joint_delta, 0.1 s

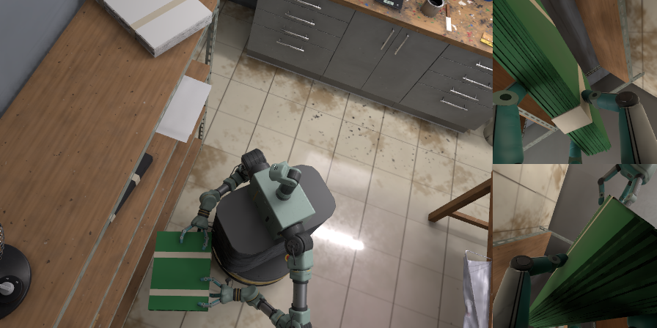R joints -13 14 -12 122 -134 46 127, 411 -49 333, 67 72 -21, 22 8 97, 87, tips 0 -20 140, 59 38 146, -56 30 146. L joints 40 61 -95 119 -51 -50 129, 466 186 348, 85 -49 -17, -13 12 -98, 82, tips 0 19 140, 54 -34 147, -56 -31 147. Torso joints 16. Camera 685 404 2428, -31 -32 -89, -88 45 15

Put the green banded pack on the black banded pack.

R528483480534444540520485t500521486i493488501m504491500 L483551519544492472516486t500481487i494517501m504512500
